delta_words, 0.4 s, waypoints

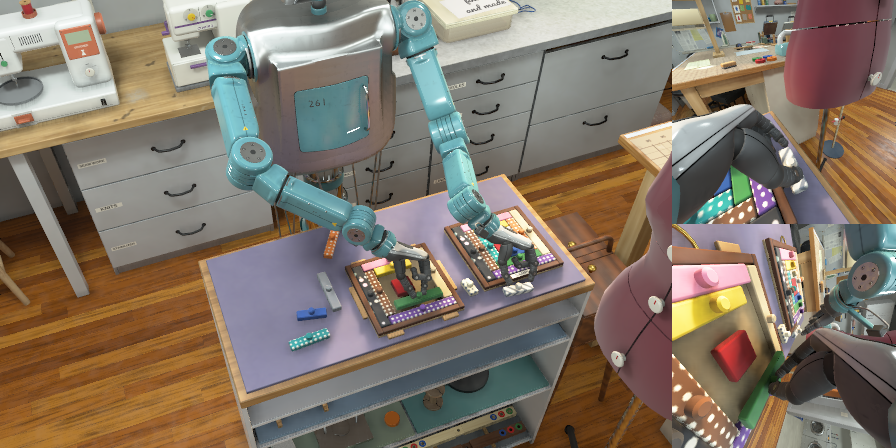R 152 1232 981, 22 81 -54, 93 -1 36, 3, tips 15 33 125, 16 58 126, 7 45 64. L 396 1240 1019, 12 82 -56, -98 0 -21, 22, tips 15 -21 124, 15 -73 126, 6 -43 74. Base. Camera 1293, -2 71 70, 100 3 0

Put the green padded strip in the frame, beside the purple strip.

R down 11 tipaway 0 close 3t501508498i501491497m499500500 L right 0 tipaway 0 open 1t500500500i500500500m500500500 B500500500
